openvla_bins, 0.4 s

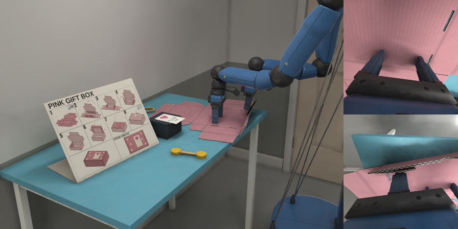R 376 -36 1939, -12 91 40, -35 34 -87, 0. L 221 16 1879, 2 93 35, -35 34 -87, 80. Base. Camera 697, -2 -94 -35

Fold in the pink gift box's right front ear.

124 96 134 128 128 128 0 128 128 128 128 128 128 217 128 128 128
